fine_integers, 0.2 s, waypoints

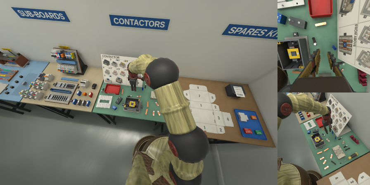R 462 475 106, -1 0 -100, 96 27 -1, 28. Camera 35 226 929, 43 20 -88, 43 -90 0
46154,47462,10557,-18954,-24956,79,2766

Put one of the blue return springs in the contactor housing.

50168,48763,10023,-19059,-24937,-38,2766
